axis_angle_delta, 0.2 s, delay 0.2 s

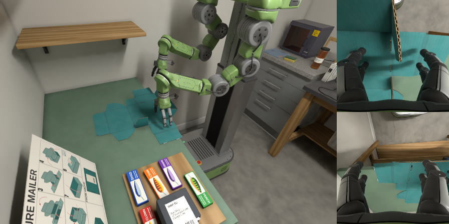R 374 -208 925, 17 -1 -99, 5 100 0, 126, tips 18 -74 147, 18 74 147, -18 73 147, -18 -74 146. L 479 89 857, 0 0 -100, 4 100 0, 120, tips 18 68 146, 18 -68 146, -18 -68 147, -18 68 146. Base. Camera 831 803 1550, -37 -68 -64, -89 44 4

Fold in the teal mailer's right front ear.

right position: 0.0 0.0 0.0; rotation: -0.73 0.65 -0.21 0.1; thumb: 0.0 0.1 0.0; index: 0.0 0.0 0.0; middle: 0.0 0.0 0.0; ring: 0.0 0.0 0.1
left position: -0.1 0.1 0.0; rotation: -0.30 -0.95 -0.04 0.1; gripper: 12.6; thumb: 0.0 0.6 0.0; index: 0.0 -0.6 0.0; middle: 0.0 -0.6 0.0; ring: 0.0 0.6 0.0
base: 0.0 0.0 0.0
